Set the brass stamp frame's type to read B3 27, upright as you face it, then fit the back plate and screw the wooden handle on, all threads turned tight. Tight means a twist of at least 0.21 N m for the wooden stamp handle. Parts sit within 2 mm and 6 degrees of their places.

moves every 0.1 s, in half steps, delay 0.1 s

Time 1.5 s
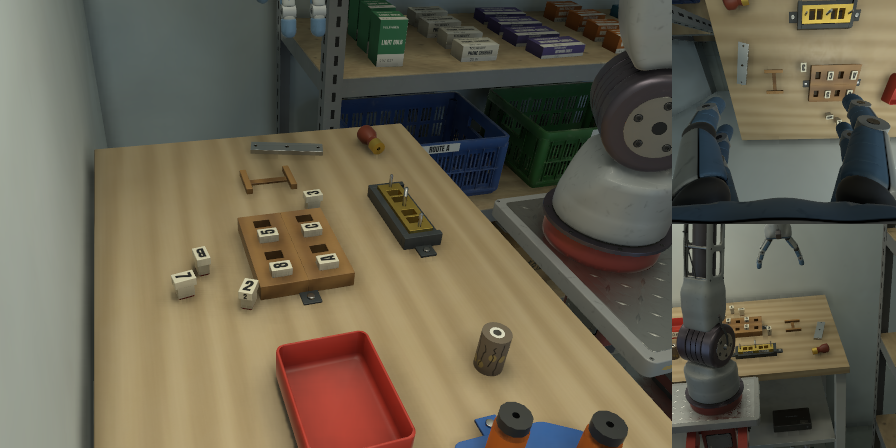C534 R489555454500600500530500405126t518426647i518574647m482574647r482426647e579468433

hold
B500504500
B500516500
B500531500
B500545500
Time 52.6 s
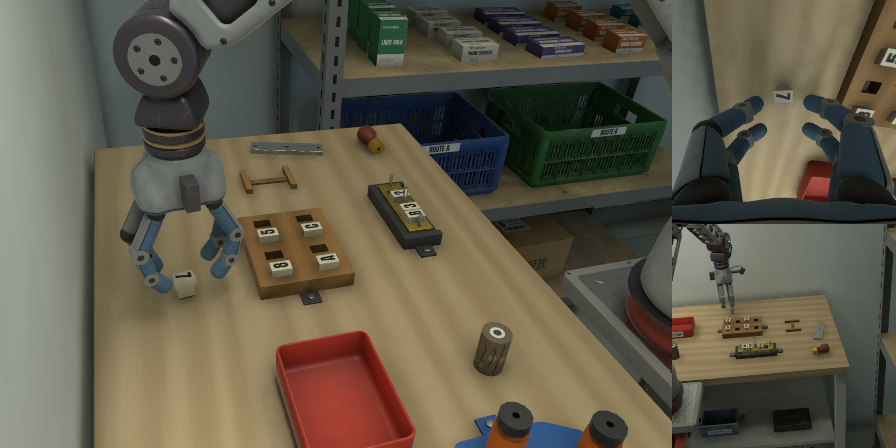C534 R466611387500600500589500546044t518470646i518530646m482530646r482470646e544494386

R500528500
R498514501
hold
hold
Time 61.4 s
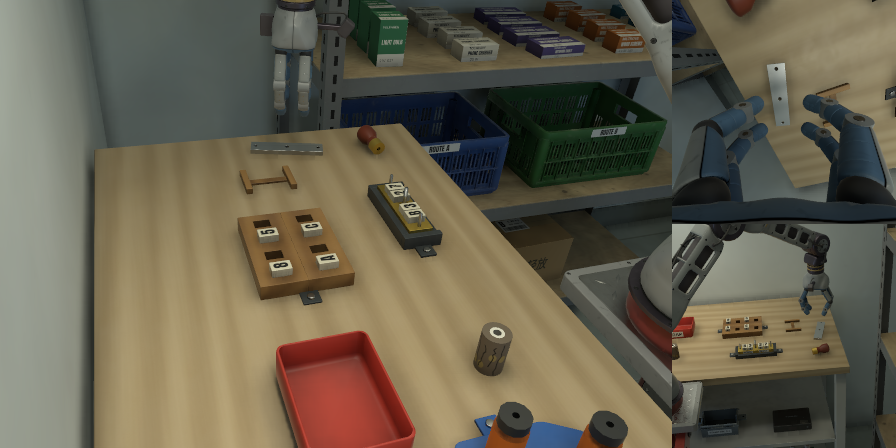C534 R489602486500600499503499400043t518470646i518529646m482529647r482471647e557497432

R493532506502494501500
hold
R500504500
hold
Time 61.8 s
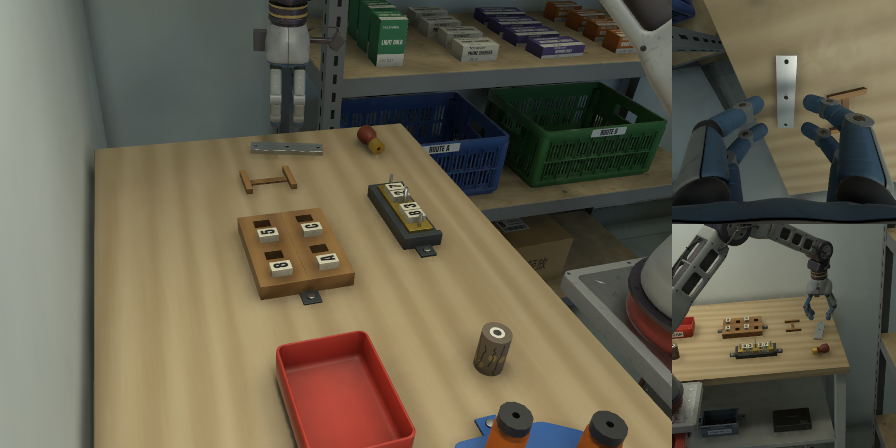C534 R488607488500600500508500400043t518470646i518529646m482529647r482471647e554502435

hold
R499516498500502500500m500499500r500501500
R497534497500504500500t500504500i500494499m500494499r500506499
R497552497t500501500i500499500m500498500r500501500
R497556497500504500500t500502500i500497500m500497500r500503500
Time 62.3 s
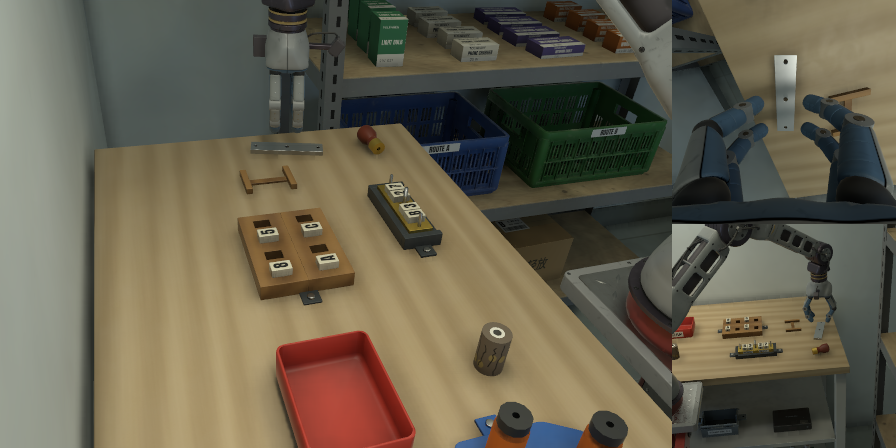C534 R487611488500600500507500400041t518471646i518528646m482527647r482473647e553503435

R499550498i500501500m500502500r500498500
R499536498m500501500r500499500
R500518500i500501500
R500508500
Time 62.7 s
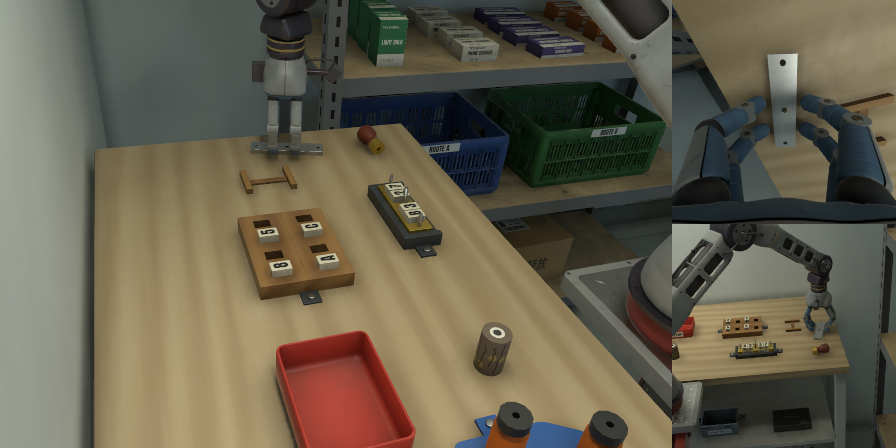C534 R487620487500600500505500400038t518473646i518527646m482526646r482474646e550507437

hold
hold
Rt500503500i500497500m500497500r500503500
Rt500506500i500494500m500493500r500507500
Rt500509500i500491500m500490500r500510500
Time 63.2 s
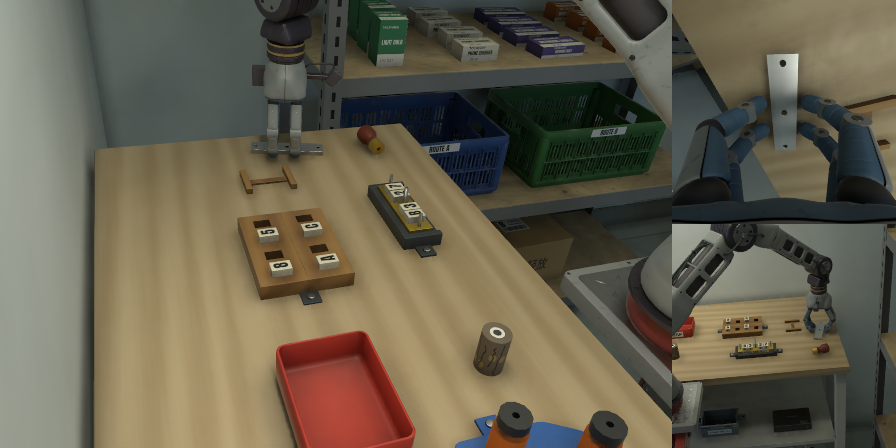C534 R487621487500600500505500400035t518475646i518526646m482525646r482475646e550508437

Rt500511500i500489500m500489500r500511500
Rt500503500i500498500m500498499r500501499
Rt500511495i500484493m500482492r500517492
Rt500522489i500468484m500466482r500533483
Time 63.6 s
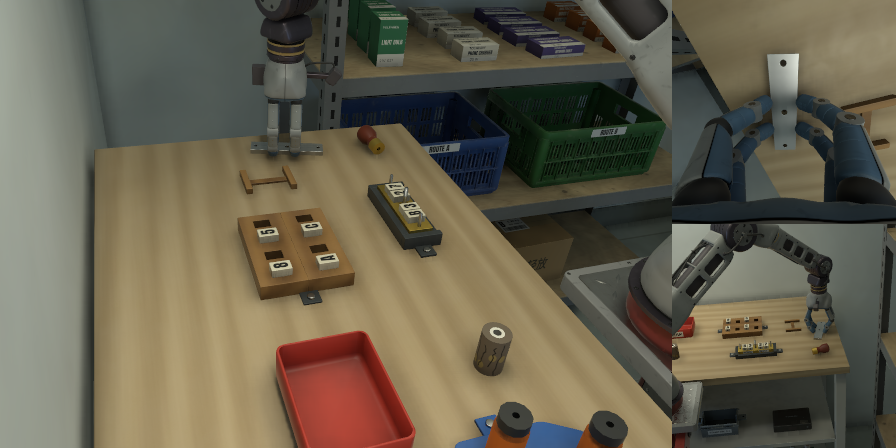C534 R487621487500600500505500400026t518480647i518521647m482521647r482479647e550508437

Rt500529484i500459476m500458475r500541476
Rt500521488i500467481m500466480r500535480
Rm500465479r500536479
Rt500522488i500466480m500464479r500537479
R502504499t500523487i500465478m500463477r500538477
R502488499
R502466499
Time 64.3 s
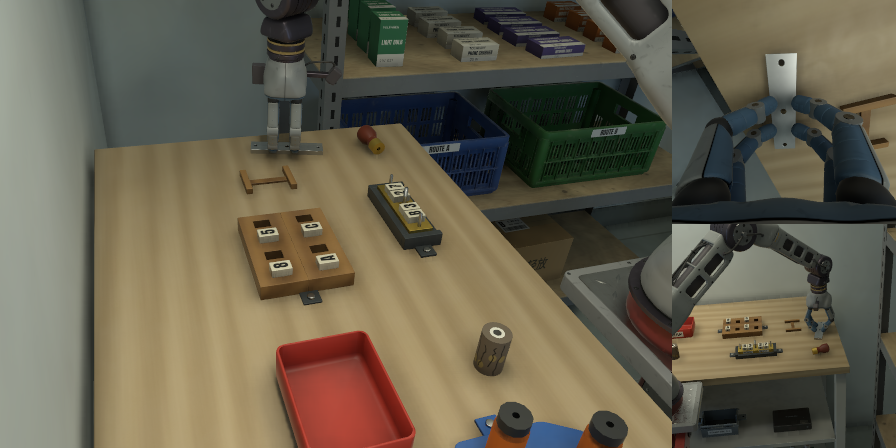C534 R487621487500600500505500400014t518486644i518516645m482516645r482483645e550507437

R500434500
R503414495500502500500
R517416474500518500500
R533436449498538501500
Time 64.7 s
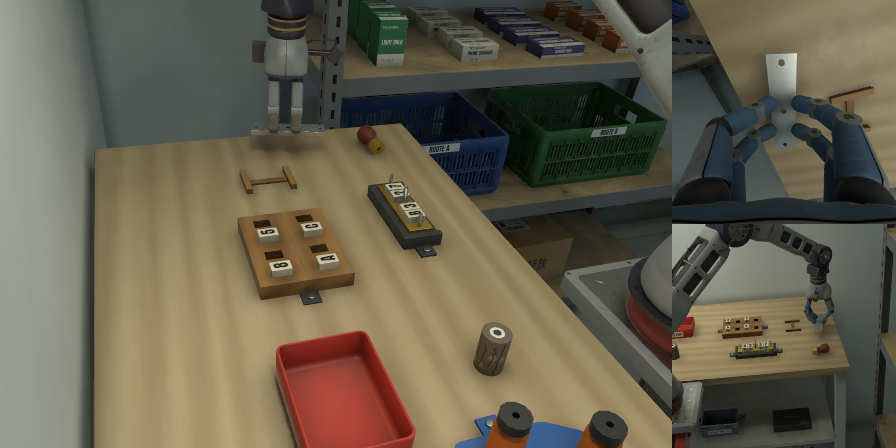C534 R487609487500600500505500400014t518486644i518516645m482516645r482483645e553502435

R549464427498554501500
R557488416500562500500
R561498411499564498500
R561500411499566498500
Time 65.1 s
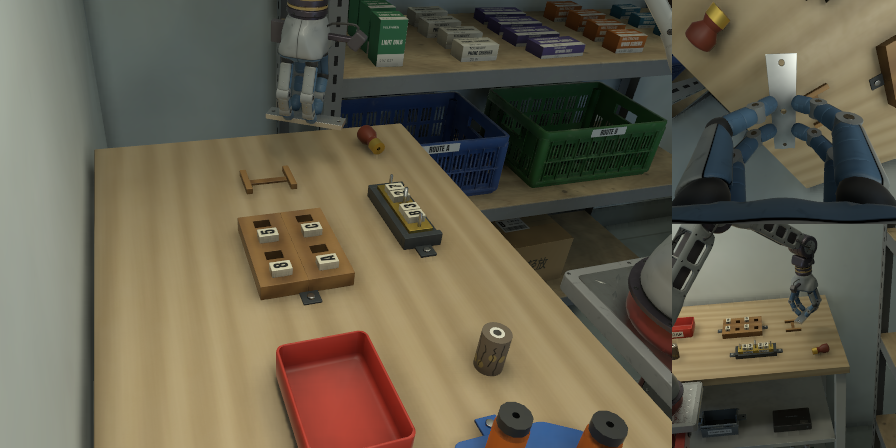C534 R498600471499600501465500406014t518486644i518516645m482516645r482483645e565486422

R562500413498566501500
R559500411498566501500
R559500411498566499500
R559500411499566498500
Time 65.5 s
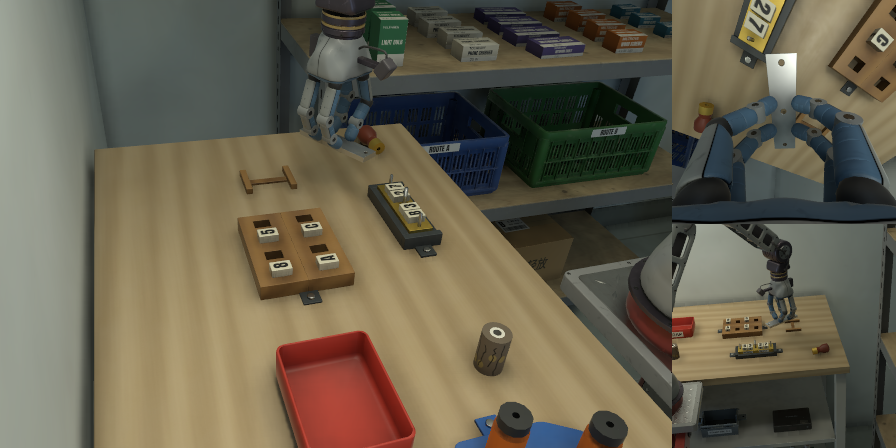C534 R509600455499600500430500428014t518486644i518516645m482516645r482483645e572479414

R562504421499560498500
R560510436498552501500
R550516466498532501500
R535516492500514500500
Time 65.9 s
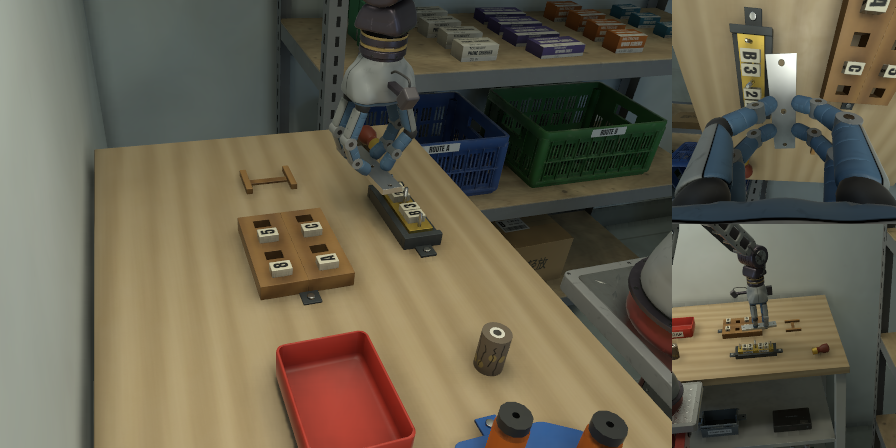C534 R523602437499600500406499467014t518486644i518516645m482516645r482483645e583472404

R518512503
hold
hold
R500500500
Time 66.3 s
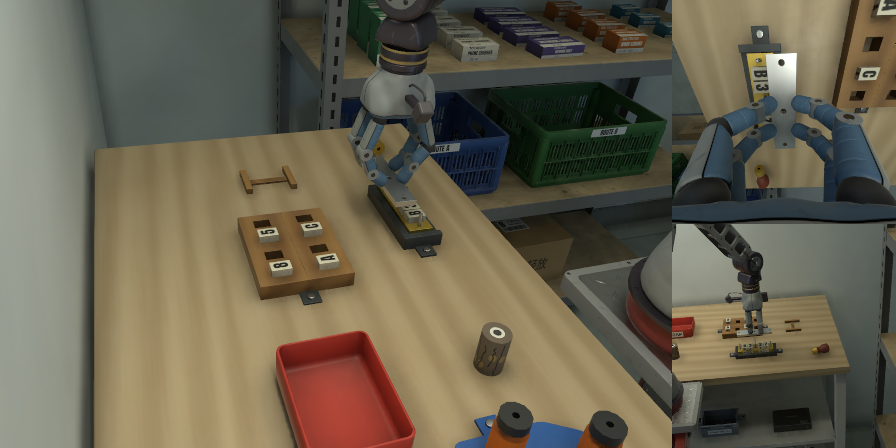C534 R526604437500600500405500470014t518486644i518516645m482516645r482483645e583472404

R502500501
R514502504498500499500
R528504508
R534506511498502499500
R530506510
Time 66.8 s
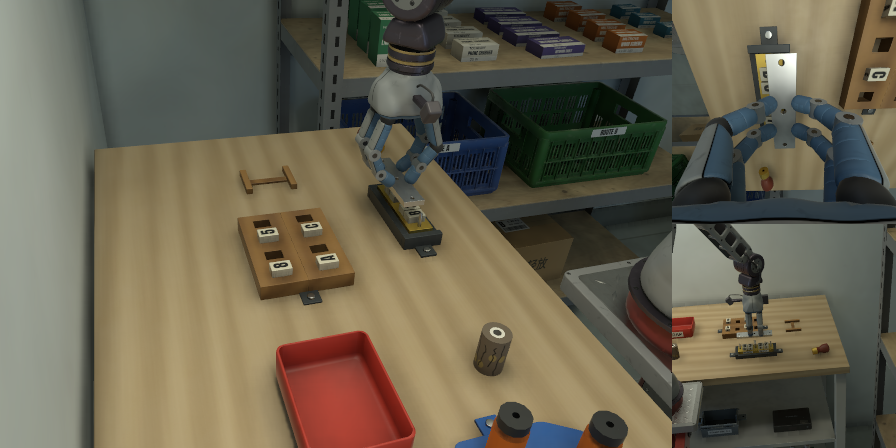C534 R530605438500600499405500470014t518486644i518516645m482516645r482483645e584472405

R519504507
R507502502
R500508500
R500516500
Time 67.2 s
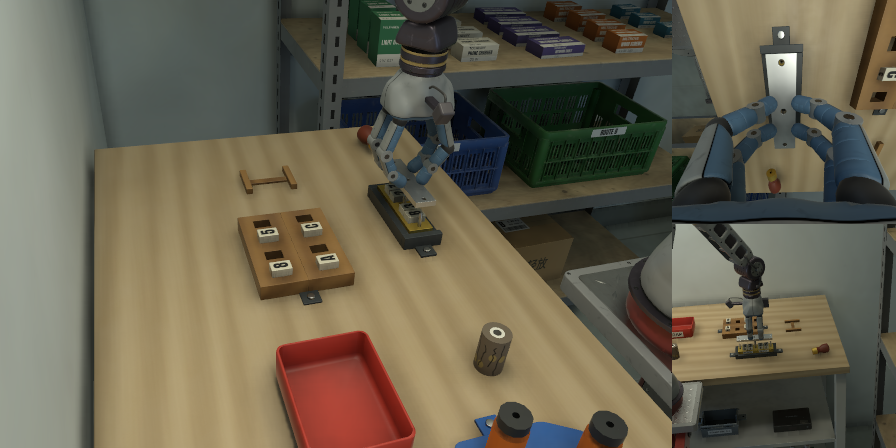C534 R533605439500600499404500471014t518486644i518516645m482516645r482483645e586472405

R500520500
R500520500
R500520500
R500518500
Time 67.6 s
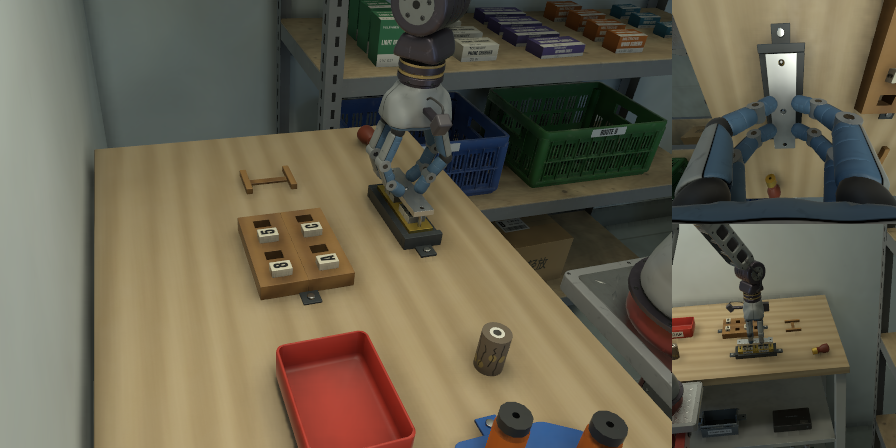C534 R533610439501600499404500470014t518486644i518516645m482516645r482483645e583473407

R500510500
R500504500
hold
hold
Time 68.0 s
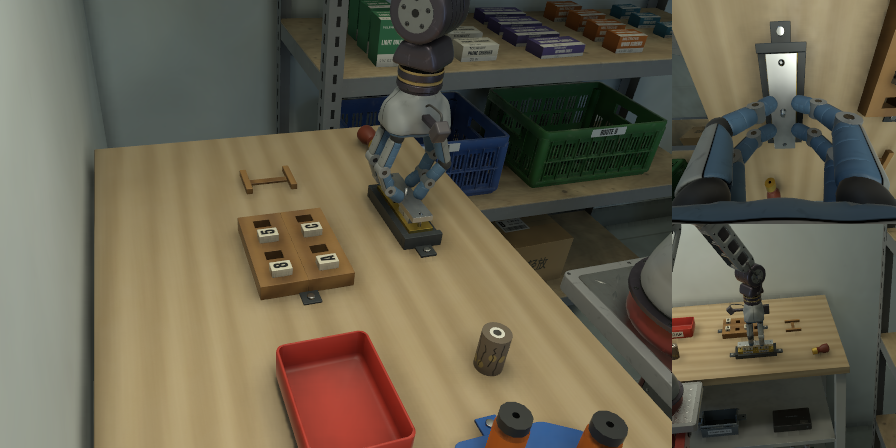C534 R533611439501600499404500470014t518486644i518516645m482516645r482483645e582474408

Ri500465479m500463478r500537478
Rt500514492i500475487m500473486r500528486
Rt500498499i500496497m500495497r500506497
Rt500486502i500512502m500512501r500489501
Rt500484503i500515502m500515502r500486502
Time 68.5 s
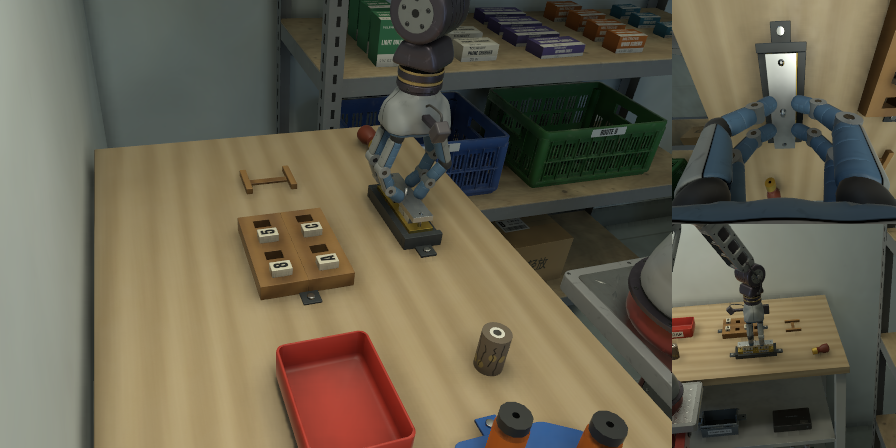C534 R533611439501600499404500470015t518485644i518516644m482516644r482482645e582474408

Rt500486503i500516503m500516503r500484502
Rt500495501i500507501m500507501r500492501
Rr500498500
R500496500m500499500r500501500
